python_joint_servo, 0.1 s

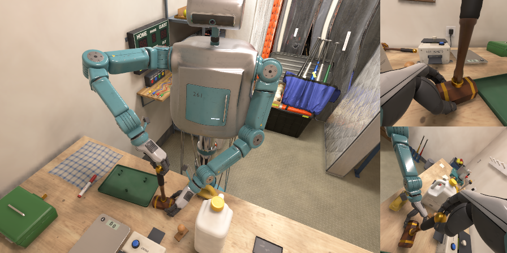R joints 104 40 -121 103 110 -31 -24, 443 -111 1185, 0 -1 -100, 32 95 -1, 22, tips 15 29 124, 24 66 125, 7 66 125. L joints 19 1 -48 62 9 -20 63, 442 -83 932, 2 -67 -74, -100 -3 0, 49, tips 15 -13 124, 21 -77 125, 5 -77 125. Torso joints 551. Base. Camera 910 142 1829, -74 -20 -64, -27 96 1
right.servo_j([1.811, 0.702, -2.118, 1.792, 1.926, -0.536, -0.411])
right.gripper.move(0.022)
right.move_thumb(0.015, 0.029, 0.124)
right.move_index(0.024, 0.066, 0.125)
right.move_middle(0.007, 0.066, 0.125)
left.servo_j([0.329, 0.021, -0.841, 1.080, 0.159, -0.355, 1.105])
left.gripper.move(0.049)
left.move_thumb(0.015, -0.013, 0.124)
left.move_index(0.021, -0.077, 0.125)
left.move_middle(0.005, -0.077, 0.125)
torso.move(0.551)
base.move(0.000, 0.000, 0.000)

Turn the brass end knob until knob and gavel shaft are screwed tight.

right.servo_j([1.962, 0.645, -2.318, 1.895, 1.613, -0.367, 0.157])
right.gripper.move(0.007)
right.move_thumb(0.016, 0.040, 0.121)
right.move_index(0.023, 0.061, 0.124)
right.move_middle(0.006, 0.059, 0.123)
left.servo_j([0.327, 0.019, -0.839, 1.076, 0.153, -0.352, 1.104])
left.gripper.move(0.034)
left.move_thumb(0.016, -0.048, 0.115)
left.move_index(0.021, -0.053, 0.120)
left.move_middle(0.005, -0.064, 0.121)
